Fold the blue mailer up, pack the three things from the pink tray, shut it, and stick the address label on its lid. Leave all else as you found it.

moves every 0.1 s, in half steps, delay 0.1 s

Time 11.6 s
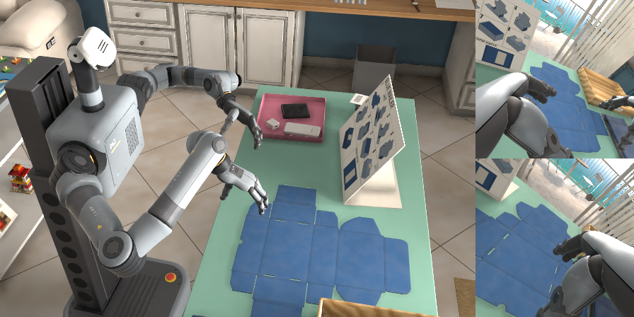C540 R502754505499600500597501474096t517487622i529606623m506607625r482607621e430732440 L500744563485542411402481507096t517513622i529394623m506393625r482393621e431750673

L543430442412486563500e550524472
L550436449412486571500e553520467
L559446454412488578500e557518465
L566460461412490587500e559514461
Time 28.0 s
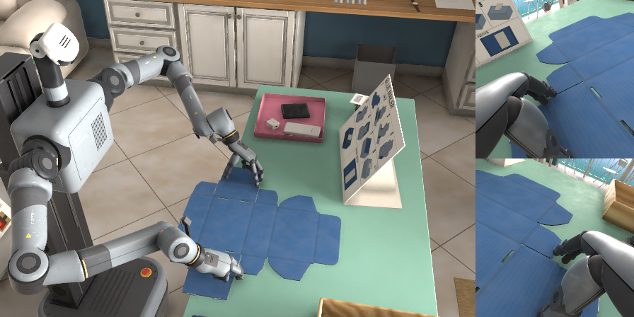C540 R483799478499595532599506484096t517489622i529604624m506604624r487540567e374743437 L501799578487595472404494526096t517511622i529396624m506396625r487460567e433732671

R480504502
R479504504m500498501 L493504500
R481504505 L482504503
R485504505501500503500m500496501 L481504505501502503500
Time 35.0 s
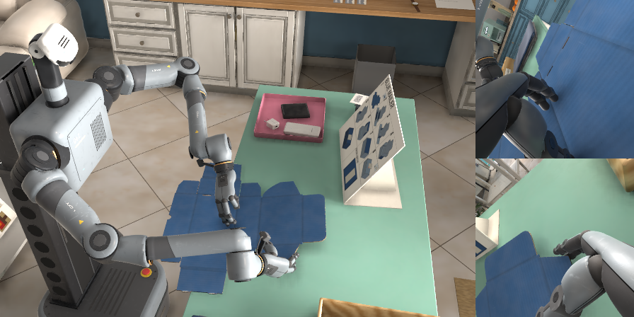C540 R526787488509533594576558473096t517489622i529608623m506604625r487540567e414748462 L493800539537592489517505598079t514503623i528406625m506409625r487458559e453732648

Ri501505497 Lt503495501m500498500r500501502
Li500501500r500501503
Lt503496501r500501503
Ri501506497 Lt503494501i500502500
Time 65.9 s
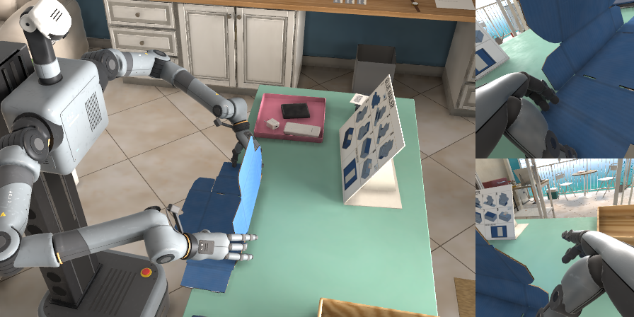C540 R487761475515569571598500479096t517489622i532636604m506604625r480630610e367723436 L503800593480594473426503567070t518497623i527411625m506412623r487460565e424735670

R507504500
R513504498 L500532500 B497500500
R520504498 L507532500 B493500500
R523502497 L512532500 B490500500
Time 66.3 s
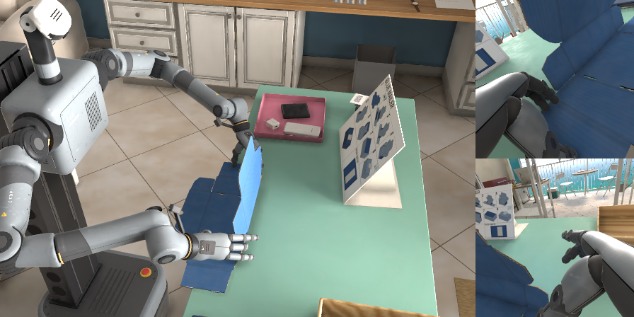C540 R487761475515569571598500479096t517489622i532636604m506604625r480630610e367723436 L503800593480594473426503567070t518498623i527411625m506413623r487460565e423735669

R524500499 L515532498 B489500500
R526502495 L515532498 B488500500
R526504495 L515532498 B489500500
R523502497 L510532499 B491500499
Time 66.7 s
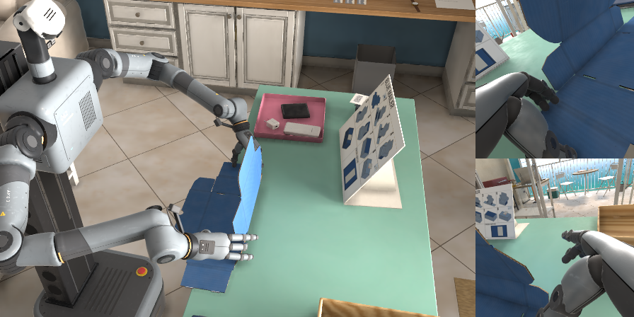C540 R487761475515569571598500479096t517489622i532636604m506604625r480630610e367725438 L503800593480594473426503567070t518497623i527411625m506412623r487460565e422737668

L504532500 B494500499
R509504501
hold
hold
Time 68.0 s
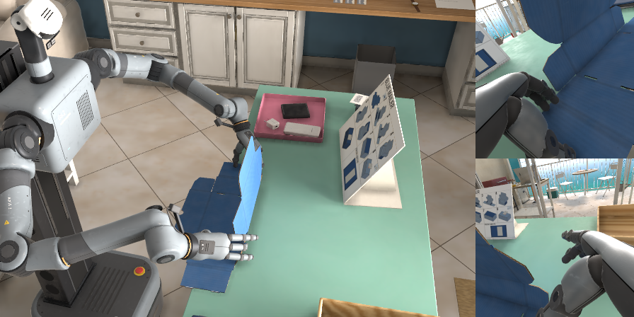C540 R487761475515569571598500479096t517489622i532636604m506604625r480630610e366739445 L504800593480594473426503567069t517496624i527411625m506411625r487460567e421737667

hold
R500502500 Lm500497500
hold
Lt499501499
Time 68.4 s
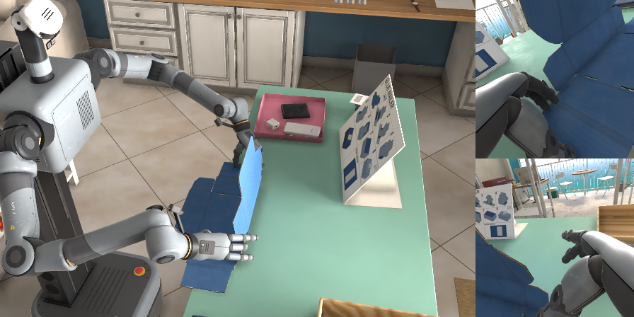C540 R487761475515569570598500479096t517489622i532636604m506604625r480630610e367746450 L504800593480594473426503567069t517496624i527411625m506410625r487460567e421737667

hold
R486506501495496497500t500509501i498479515m500496499r504460511 L495490497500502500500t499507499i501494500m500493500
R448524501481484486500t500514501i496461520m500491499r507420491 L484452488503506495500t499507500
R413538501470474477500t500515501i496464516m500488500r506420453 L472424466509516485500t500505500m500496500
R396542502465470474500t500512500m500487500r503456447 L451434435518532471500t501500500m500501500
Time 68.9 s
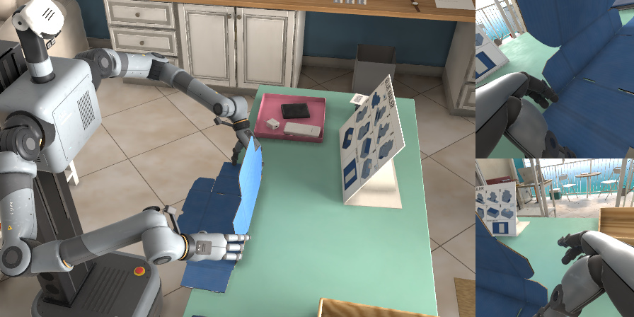C540 R482763475514573567599495484094t517497623i530616619m506599624r484585620e362746449 L503796592481595474427504568081t516502623i528406625m506404625r487460567e421735668

R394544501465468474500i499488501m500494501 L442460411520546463500
R398548501465468474500t500498500i499488500m500495500 L448480400521552461500m500502500
R401550505465468474500t500499500i500496500m500497500 L467494397517556468500
R400550509467468473500t500501500i500496500e401502528 L488512394513562480500
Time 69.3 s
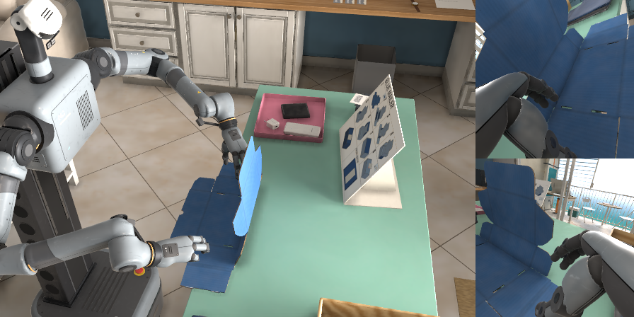C540 R460773475517586549596475511065t517507624i527589625m506588625r487541567e340746449 L493786575500600491453508588081t517502623i528405625m506404625r487460567e423733668

R403554516471470471500 L507526394511566490500
R410562532479472466500t500504500i500496500m500497500r500500499 L516536393508566498500
R422568546488474462500t499500500i500500499m500499500r500499500 L517544407506558499500
R439570561498478461500i500499500 L511558441503536499500
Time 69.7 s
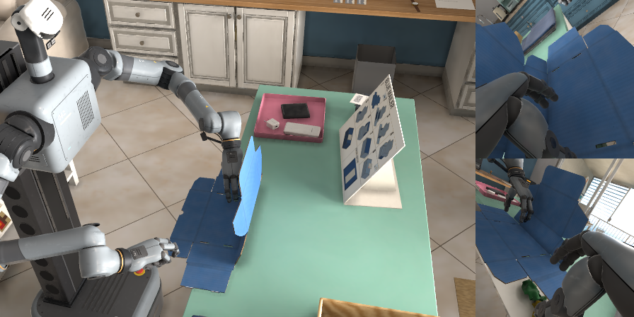C540 R442783477526590535585461535061t517508624i527586625m506585624r487541567e319748458 L492790556507600497494503600080t517502623i528405625m506405625r487460567e438737648

R454570575508480460500t500499500m500501500 L506564475501516498500
R465570584515482460500 L502556497
R476570586516486463500r500501500 L501538503
R489574583516486470500i500501500 L500538507499500502500t499498501
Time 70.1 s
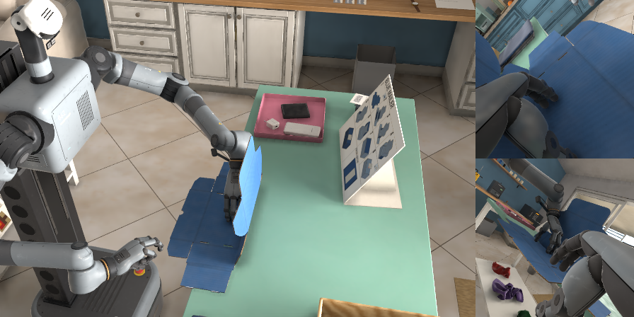C540 R430797492546579541564438546060t517508624i527584625m506585624r487540567e310758478 L494801544507600498518501598082t518503623i528405625m506405625r487460567e442740635

R504580578515486476500 Lt499497501i500501500
R516586573511486486500
R519574561506488494500 Lt499496501
R513540532503492499500 Lt499495501
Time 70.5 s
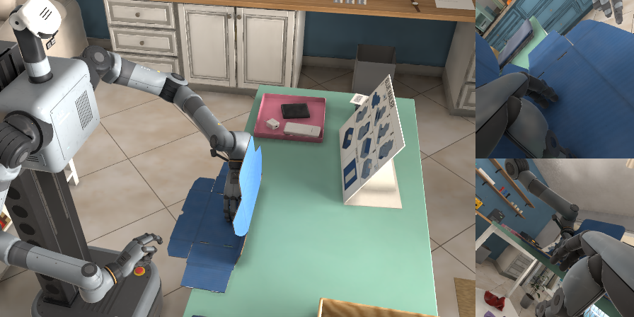C540 R429815512558560555542420543060t517508624i527585625m506585624r487541567e317768492 L494801544507600498517500598083t517504623i528405625m506405625r487460567e442740634

R507514507
Lt499494501
L502538508
hold
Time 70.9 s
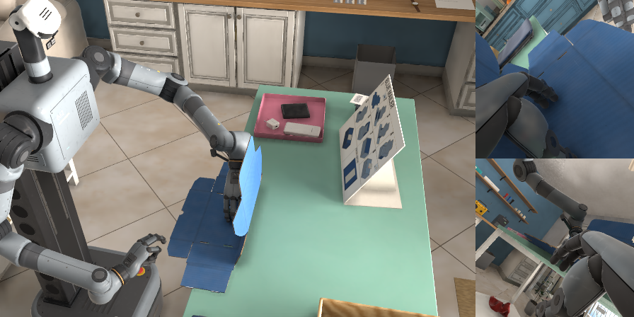C540 R430820516556559558540419543060t517508624i527585625m506585624r487541567e321771493 L494801544507600499517500598083t517504623i528405625m506405625r487460567e442740634

Lt499493501
R505502496
Lt499492501
R504502498
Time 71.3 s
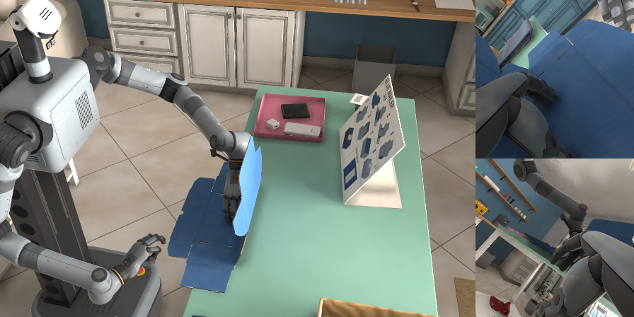C540 R430819515556559558540419544060t517508624i527585625m506585624r487541567e321770493 L494801544507600499517500599083t517504623i528405625m506405625r487460567e442740634

Lt499491501
hold
R509502501 Li500501500
R531502519 Lt499491501
R557502542 Lt499490501
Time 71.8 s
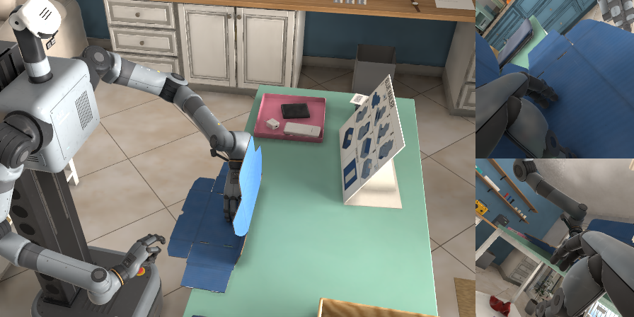C540 R430819515556559558540419544060t517508624i527585625m506585624r487541567e321770493 L494801544507600499517500599082t517503623i528404625m506405625r487460567e442740634

R568496553
R565490551
R545474537e515504498 Lt498489501i500502500
R530456523 Lt498489501
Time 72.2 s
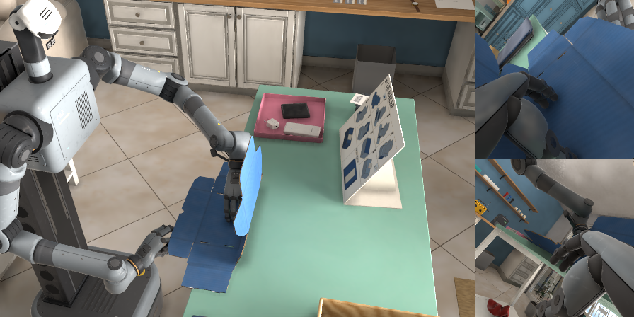C540 R441818525556559558540419544060t517508624i527585625m506584624r487541567e329774495 L494801544508600499517500599082t517503623i528404624m506405624r487460567e442740634

R520448517499504502500m500502500
R519446519498506503500m500503500 Lt498488501i500503501
R526444516496504507500m500504500
R534444509492502514500 Lt498487501
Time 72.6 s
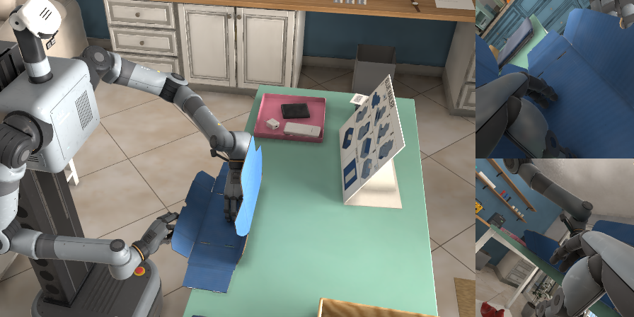C540 R445808530557560556541420543059t517508624i527585625m506583625r487541567e327773494 L494801544508600499517500599082t517503623i528404624m506405624r487460567e442740634

R544448497486496519500m500504500
R553452483480490525500m500504500 Li500504501
R559458473475490534500m500505500
R559466468470494538500 Lt499487501
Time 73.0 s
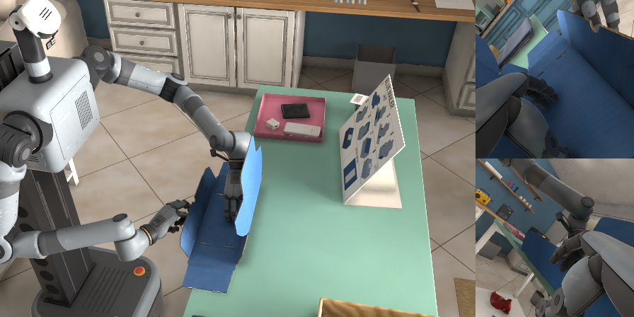C540 R452797530547572551549431553060t517508624i527585625m506585625r487540567e334771481 L494801544508600499516500599082t517503623i528404624m506405624r487460567e442740635

R558478467464500539500m500499500 Li500505501
R555490468462508540500
R552500473462512540500 Lt499487501
R545508481465512537500 Lt499486501i499506501
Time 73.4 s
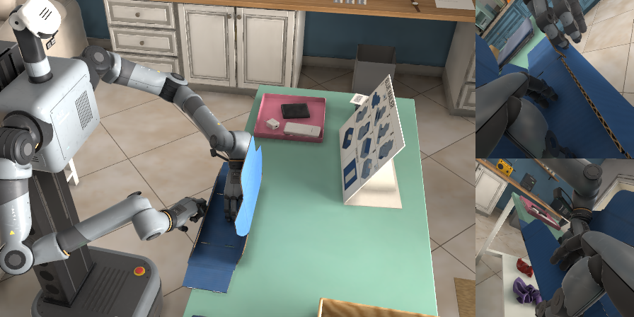C540 R461792524526590535562457566061t517508624i527585625m506586624r487541567e353766469 L494801544508600499516500599082t517502623i528404625m506405625r487460567e442740635

R509504489485508517500
R467496496507500493500e447508503
R442498499518500483500 Li499507501
R440506503517504484500 Lt499486502
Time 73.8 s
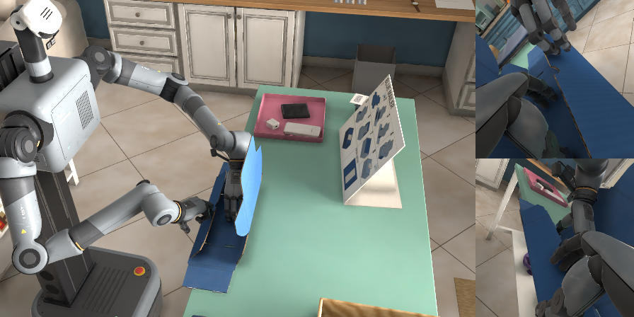C540 R463790520513597519570477567061t517508624i527585625m506585624r487541567e358765468 L494801544507600499517500599082t517502623i528404625m506405625r487460567e442740635

R450510505511506490500m500499500 L499538506496502495500
R464512501507506497500 L498538508493502484500t499485502
R470506488507506504500 L495538509492502479500
R469496474512508512500 L496538510492500479500t500492501i500503500m500501500
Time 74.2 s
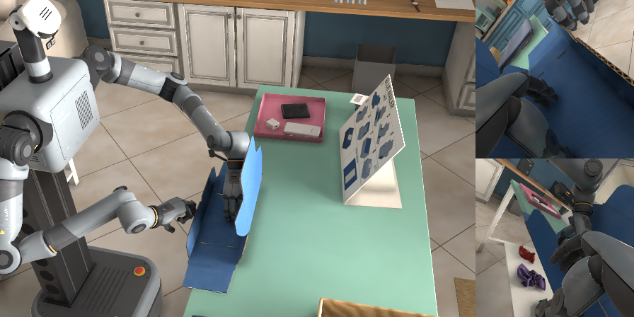C540 R451791521523594526570466562060t517508624i527585625m506585625r487541567e341766470 L494801544514599497517501599082t517503624i528405625m506405625r487460567e441741637

R460484450521514523500 L498538508492500479500t500492501i500504501m500504500r500500498
R451474427529518529500e444474484 L499538509492502479500t501487501i500506501m500506500r500500497
R456472412536520534500 L500538507494502487500i499507501m500505500r500500497
R468476403539522536500 L503538507498502496500t501488501m500502500r500500497
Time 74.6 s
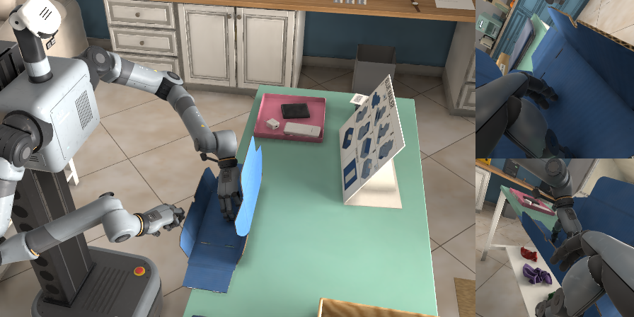C540 R441787512513592538580468550060t517508624i527585625m506585625r487541567e330762468 L493801544531595492516503599080t516502624i528404625m506409625r487460565e436744643

R491488392541524537500 Lt501491501i500505500m500499500r500500497
R513500386542528535500 Lt501493501i500504500m500497500r500500497
R526506385543528533500 Lt501494501i500503501m500497500r500500497
R526508389541528532500 Lt501495501m500497500r500499498
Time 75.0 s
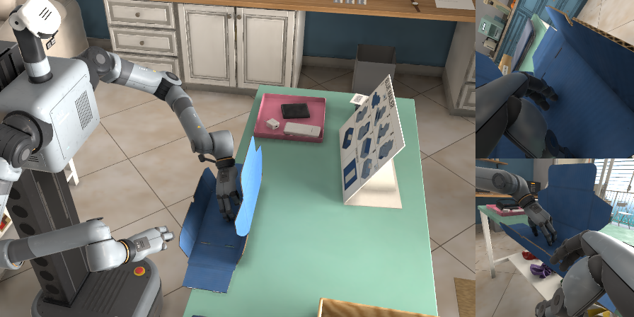C540 R436782490502578562594478525060t517508624i527585625m506585625r487541567e327758465 L493801544534594491516503599080t515503623i528404624m506409625r487460562e435744644

R520506425529518522500 Lt501496501i500502501r500499500
R512504470511508509500 Lr500499502
R508504495 Lt501493501i500502500r500500502
Lt501490501i500503500m500502500r500500501
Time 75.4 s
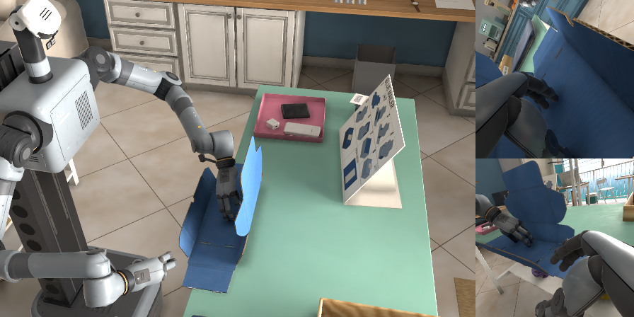C540 R439782475500564577599489509060t517508624i527585625m506585625r487541567e331758462 L493801544534594491517504599081t515504623i528406625m506407625r487459561e435744644

Lt502489501i500504500m500503500r500499498
Lt502490501m500502500r500500497
R507506500 Lt501492501i500503501m500499500r500500497
R509506501 Lt501494501r500500499
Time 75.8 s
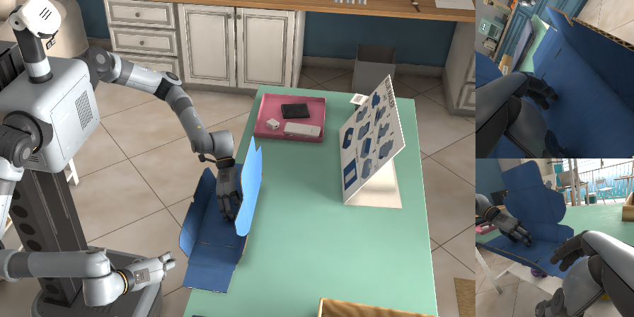C540 R439782475501564577599489508060t517508624i527585625m506585625r487541567e331758462 L493801544534594491517503599080t515503623i528405624m506409625r487458560e435744644

Lt501495501i500502501m500498500r500500501
R508506498 Lt501496501i500502500r500500503
Lm500499500
Lt501496501i500501500m500499500r500501503
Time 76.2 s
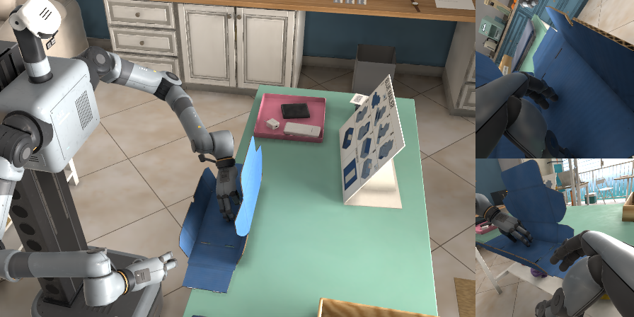C540 R439783475501564577599489508060t517508624i527585625m506585625r487541567e331758462 L493801544534594491517503599081t515503623i528405625m506407625r487459560e435744644

R520510503504508500500t500495500i500505500m500505500 Lt501496500r500501503
R552526511517526499500t500490500i501510500m500511500 Lt501497500m500499500
R580542519526542495500t500486500i501514500m500515500 Lr500500502
R591550520529550494500t500485499i501514499m500515500
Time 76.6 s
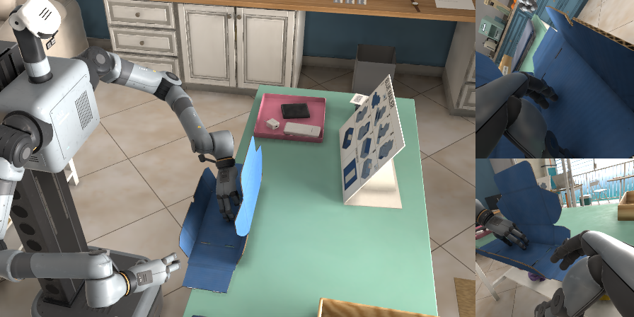C540 R443785476508560580599488499070t517504624i528590625m506590625r487541567e333761465 L493801544534594491517503599082t515504623i528405624m506406625r487460564e435744644

R585548526528548493500
R570540536522540495500 Lr500500501
R554532545514530497500
R541524551504518498500
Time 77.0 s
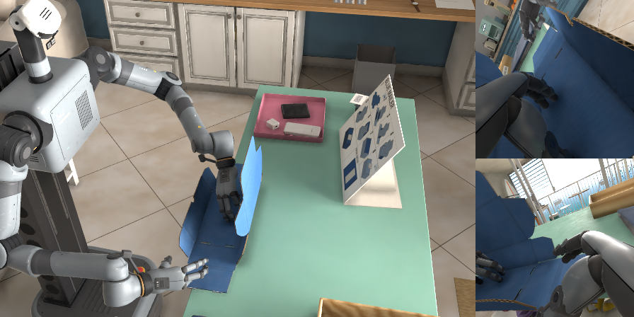C540 R461793482537543583593487465096t517489623i529604624m506604625r487541567e337770478 L493801544534594491517503599082t515504623i528405624m506406625r487459565e435744644

R538514545499512497500
R549502520500510500500 L505536508
R560492502502512501500
R564490502501516503500
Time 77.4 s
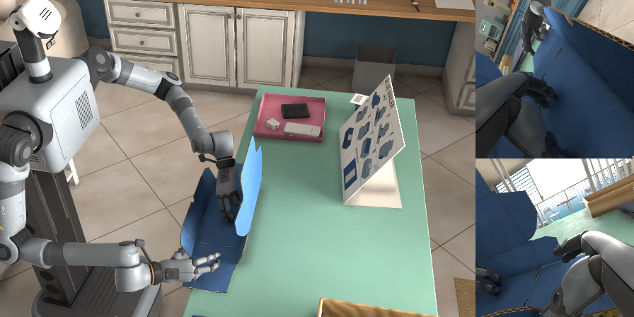C540 R469795490546540579588486455096t517488622i529604624m506605625r487541567e340773484 L493801544534594491517503599082t515504623i528405624m506406625r487459565e435744644

R559490515501520506500
R549490535504520509500
R535492550507518511500t501503501e520516564
R521498557508514510500e504508547
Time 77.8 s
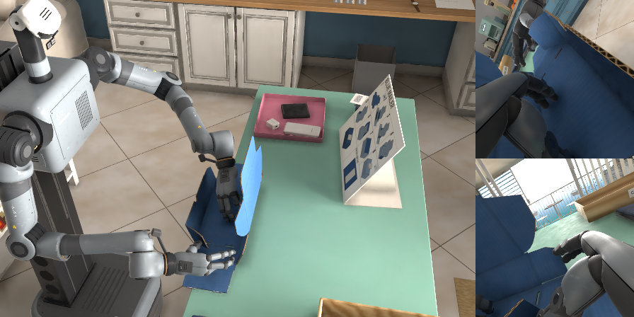C540 R481792493554541574583490445096t516487622i529604624m506605625r487541567e348776492 L493801544534594491517503599082t515504623i528405624m506406625r487459565e435744644

R505506561506508509500t502503501e491504534
R493514561506504509500e483502525
R489518549505502508500e480502514
R496516526
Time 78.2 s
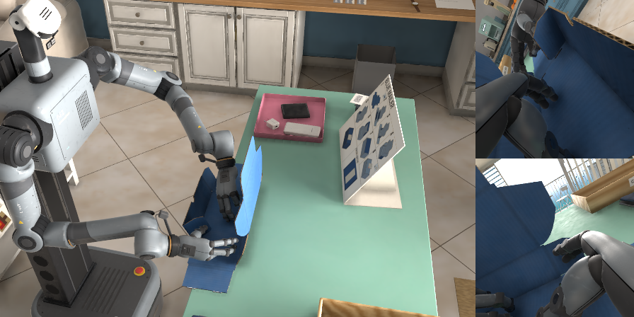C540 R482791506556540572579498439096t517491623i529604624m506605625r487541567e347777499 L493801544534594491517503599082t515504623i528405624m506406625r487459565e435744644

Rt500499500
R506506499
Rt500498499
hold
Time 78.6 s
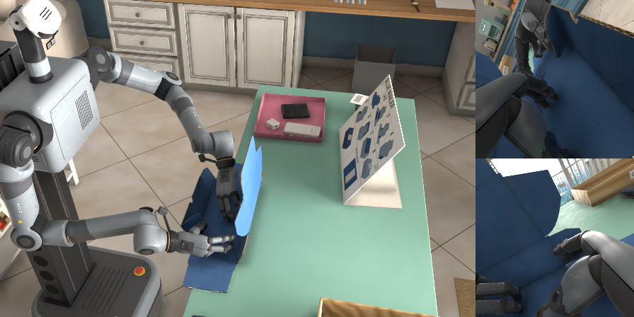C540 R480793509556540572579500439096t518491623i529604624m506605625r487541567e346778500 L493801544534594491517503599082t515504623i528405624m506406625r487459565e435744644

Rt499498499
Rt499498499
Rt499498499
hold
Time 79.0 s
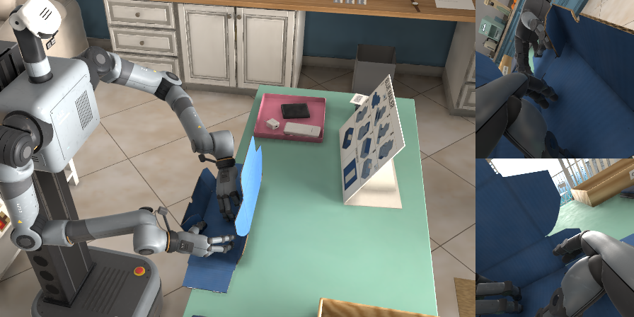C540 R480793509556540572579500439096t518490622i529604624m506605625r487541567e346778500 L493801544534594491517503599082t515504623i528405624m506406625r487459565e435744644

Rt499498499
Rt499500499
Rt499501500
Rt499503501
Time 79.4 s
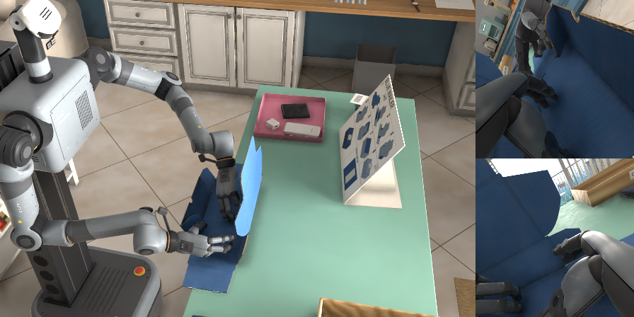C540 R480793509556540572579500439096t517490622i529604624m506605625r487541567e346778500 L493801544534594491517503599082t515504623i528405624m506406625r487459565e435744644

Rt499504501
hold
hold
hold
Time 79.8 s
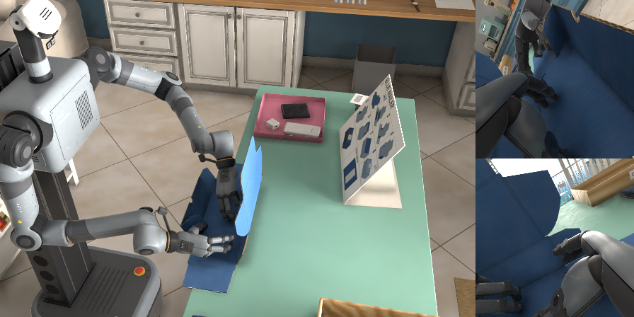C540 R480793509556540572579500439094t517494623i529604624m506605625r487541567e346778500 L493801544534594491517503599082t515504623i528405624m506406625r487459565e435744644

Rt500499500
hold
hold
Rt501499500
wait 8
Rt501500500
hold
hold
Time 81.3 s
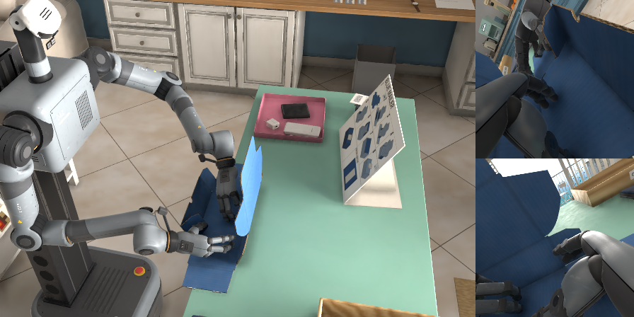C540 R480793509556540572579500439094t518495623i529604624m506605625r487541567e346778500 L493801544534594491517503599082t515504623i528405624m506406625r487459565e435744644

R501506472t500499500e492496471
R490506428500504500500e482488442
R489508399504498505500t499499499e485474395
R494510398509484512500t499496500e502446347
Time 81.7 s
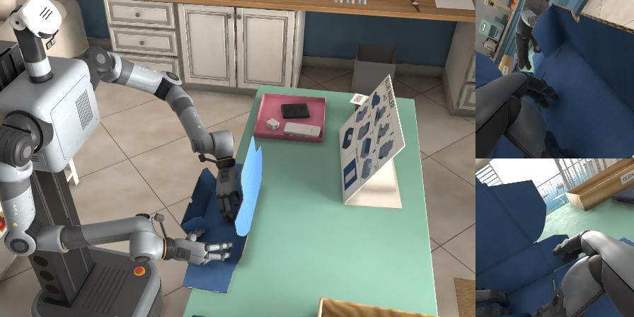C540 R479793502557540571578499438094t518494623i529604624m506605625r487541567e344776494 L493801544534594491517503599082t515503623i528404624m506406625r487459565e435744644

R517504407511472521500t499495500e541426337
R549488427513460532500e595420368
R568476462517456537500e630432418
R571480511514464534500t500499500e628452468
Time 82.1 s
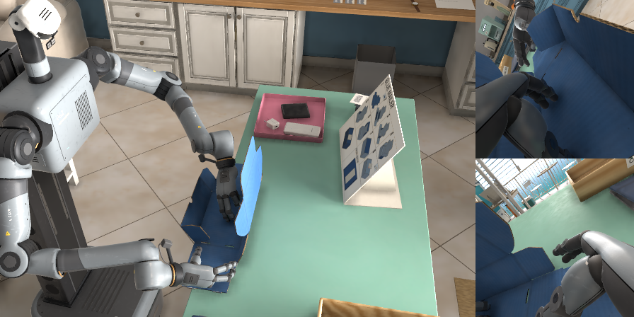C540 R482792483532540586589519458096t517490623i529604624m506605625r487541567e353763464 L493801544534594491517504599082t515504623i528405624m506406625r487459565e435744644

R551496543508474529500e595472497
R513502548504480517500
R475502536501484506500
R454500526498484499500
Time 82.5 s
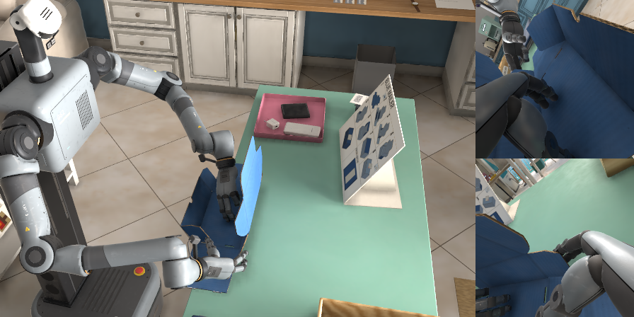C540 R487790491508537592590536477096t517489622i529605624m506605625r487541567e372756461 L493801544534594491517503599082t515504623i528404624m506406625r487459565e435744644

R449500525497478489500
R455504538497472475500
R470508549498466461500
R494514555502458454500i500497501
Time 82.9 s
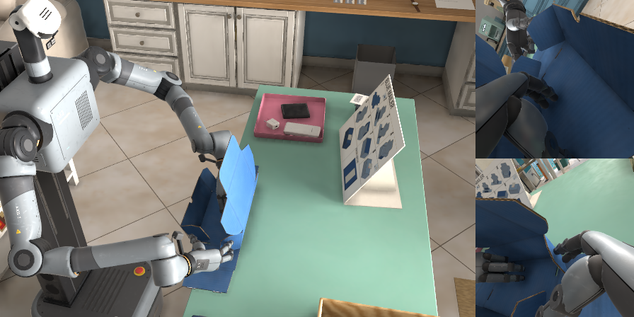C540 R476789496499539592596527490096t517489622i529607623m506605625r487541567e364758460 L493801544534594491517504599082t515504623i528405624m506406625r487459565e435744644

R519520554504456455500
R544524546504456463500
R549522535504464474500i500499500
R533514518503480488500
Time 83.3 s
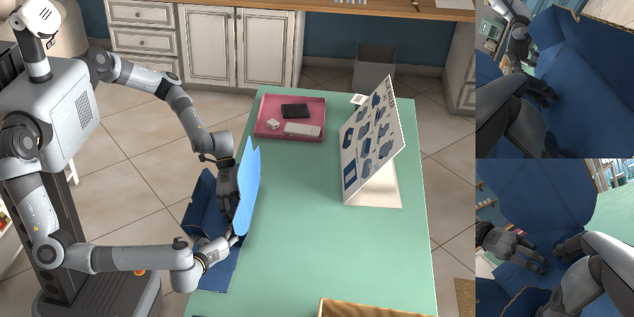C540 R479792508481540590597492523096t517489622i529603624m506604625r487541567e376761469 L493801544534594491517504599082t515504623i528405624m506406625r487459565e435744644

Ri500501500m500501500
hold
Ri500501500
hold
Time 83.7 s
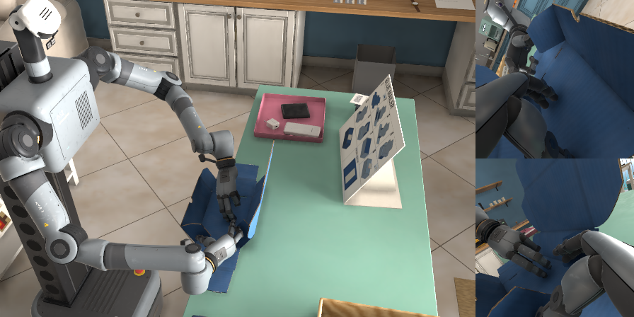C540 R481793510478540589595489529096t517489622i529604624m506605625r487541567e384759472 L493801544534594491517504599082t515504623i528405624m506406625r487459565e435744644

R505506496499502502500
R493500470499512506500
R476492436497524512500
R469490417493526512500m500501499
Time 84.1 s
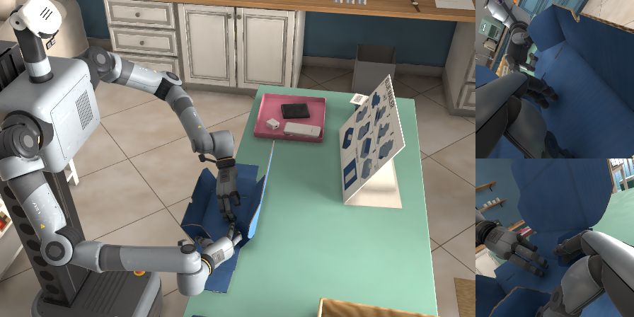C540 R479792505482541590597492523096t517489622i529605624m506605625r487541567e381760470 L493801544534594491517503599082t515504623i528404624m506406625r487459565e435744644

R471488417485520505500m500501500
R492492436464496490500
R515496460441470473500
R527498475429454466500m500499500
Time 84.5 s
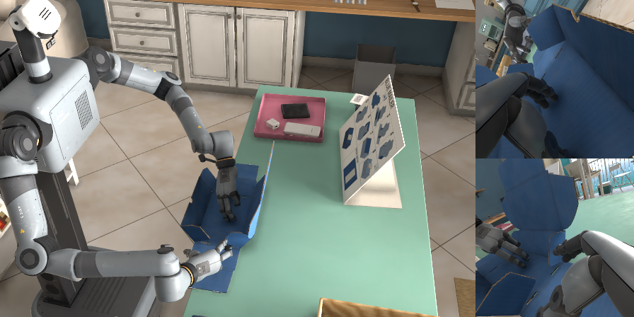C540 R474790491490553584599494515096t517489622i529605624m506606625r487541567e369758462 L493801544534594491517504598082t515504623i528405624m506406625r487459565e435744644

R527500479425452466500
R525500478426452464500e532458475
R523504479428452465500
R519530481441462471500
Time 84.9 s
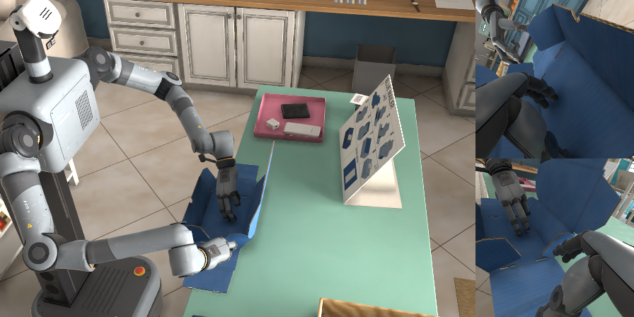C540 R478791483489594533581489557096t517489622i529605624m506605625r487541567e378750456 L493801544534594491517504599082t515504623i528405624m506406625r487459565e435744644

R515560488459474479500
R510566492477486491500
R507554497
R507532500
